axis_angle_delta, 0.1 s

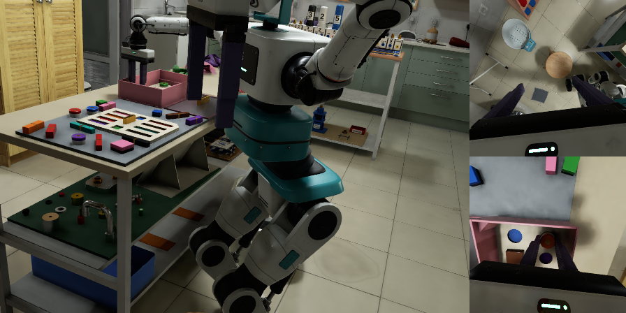R 298 -641 49, 0 0 -100, 64 -77 0, 38. L 405 472 324, 0 0 -100, 0 -100 0, 128. Base. Camera 629 1069 508, -39 -84 -38, -92 38 10

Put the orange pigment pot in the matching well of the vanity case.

right position: 0.0 0.0 -0.7; rotation: -0.38 -0.92 0.03 0.1; gripper: 3.4
left position: 0.0 0.0 0.0
base: 0.0 0.0 0.0
